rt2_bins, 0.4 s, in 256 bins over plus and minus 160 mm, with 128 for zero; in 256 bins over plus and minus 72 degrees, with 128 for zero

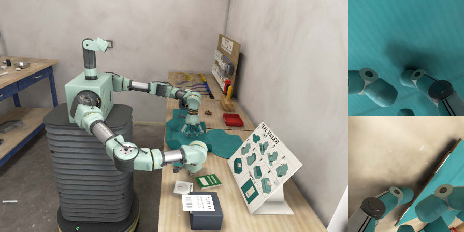R 560 -292 11, 0 59 -81, 0 81 59, 10, tips 0 1 146, 17 10 109, -17 9 109. L 594 26 16, 1 -7 -100, 1 100 -7, 10, tips 0 1 146, 17 -9 108, -16 -9 108. Base. Camera 421 -1216 721, 4 91 -42, 100 -2 6

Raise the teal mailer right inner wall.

0 128 134 128 128 128 128 237 128 127 128 128 128 128 128 128 128 128 128 128 128 128 128 212 128 127 128 128 128 128 128 128 128 128 128 128
